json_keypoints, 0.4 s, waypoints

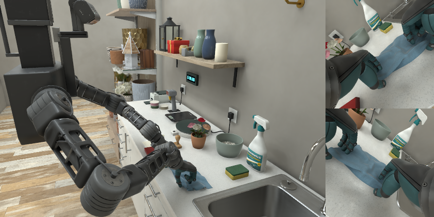R 529 -258 928, 1 1 -100, 99 11 1, 21, tips 15 22 124, 15 72 126, 7 44 74, -10 41 66. L 527 -103 928, 1 -1 -100, -99 10 -1, 35, tips 15 -22 124, 21 -72 126, 4 -72 125, -13 -72 122. Base. Camera 134 -1006 1571, 34 88 -33, 93 -36 0
{"right": {"points": [527.4, -258.9, 1047.6, 508.7, -259.9, 927.3, 549.3, -255.3, 927.9], "thumb": [14.8, 22.1, 124.1], "index": [15.0, 72.1, 125.7], "middle": [6.6, 43.9, 74.5], "ring": [-10.0, 40.5, 66.1]}, "left": {"points": [525.5, -101.9, 1048.4, 499.0, -99.8, 928.1, 554.1, -105.3, 928.7], "thumb": [14.9, -21.7, 124.2], "index": [21.1, -72.2, 125.5], "middle": [4.1, -71.8, 125.2], "ring": [-12.6, -72.4, 121.5]}, "base": [0.0, 0.0, 0.000]}

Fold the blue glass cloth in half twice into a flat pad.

{"right": {"points": [527.0, -259.1, 1047.5, 512.2, -259.6, 927.3, 545.0, -256.0, 927.8], "thumb": [14.8, 27.1, 124.1], "index": [15.0, 66.1, 124.7], "middle": [6.6, 43.9, 74.8], "ring": [-10.0, 40.5, 66.7]}, "left": {"points": [525.5, -101.3, 1048.1, 503.9, -99.7, 927.9, 549.2, -104.2, 928.3], "thumb": [14.9, -26.7, 124.2], "index": [21.1, -67.2, 125.5], "middle": [4.1, -66.8, 125.2], "ring": [-12.6, -67.4, 121.5]}, "base": [0.0, 0.2, 0.000]}
